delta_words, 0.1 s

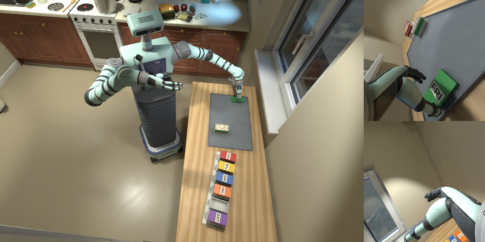R -20 585 599, 86 24 44, 49 -15 -86, 81, tips 13 -10 103, 18 89 104, 3 90 105. L 505 1232 1067, 29 96 -1, 7 -1 100, 66, tips 12 0 105, 18 -78 106, 3 -78 106. Base. Camera 1279, 2 83 55, 100 -2 0

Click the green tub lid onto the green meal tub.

R away 1 tipaway 0 L down 7 away 1 tipaway 0 close 1t500500500i500500500m500500500 B500500500
